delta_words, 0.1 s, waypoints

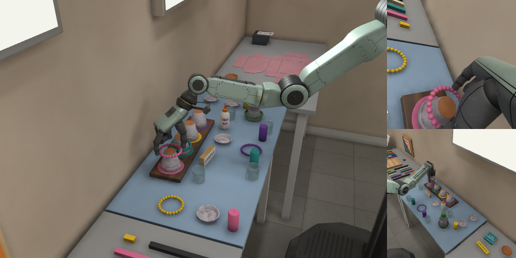R -94 772 1127, -1 100 0, -90 -1 -43, 58, tips 19 4 149, 19 107 150, 8 54 76, -13 52 67. Base. Camera 1699, 0 52 85, 100 1 0

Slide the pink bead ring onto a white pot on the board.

R left 1 down 9 tipaway 0 close 15t500509500i501491501m500500500r500500500 B500500500
